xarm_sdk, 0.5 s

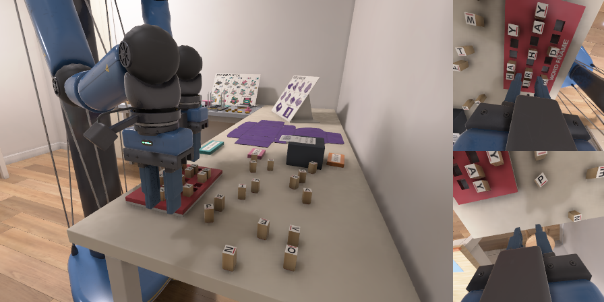R 530 -379 84, 0 0 -100, 100 3 0, 30. L 446 -162 82, 0 0 -100, -100 -3 0, 30. Base. Camera 753 -654 289, -36 88 -32, 92 38 2
right.set_servo_cartesian([529.7, -379.3, 83.8, 179.9, 0.1, 91.7])
right.set_gripper_position(271)
left.set_servo_cartesian([445.7, -162.4, 81.7, 179.9, -0.2, -88.1])
left.set_gripper_position(271)
base.move(0.0, 0.0, 0.0)

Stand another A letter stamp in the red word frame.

right.set_servo_cartesian([530.7, -380.3, 82.7, 180.0, 0.0, 91.7])
left.set_servo_cartesian([446.7, -163.4, 80.9, 179.8, -0.1, -88.2])
base.move(50.7, -46.1, -5.0)
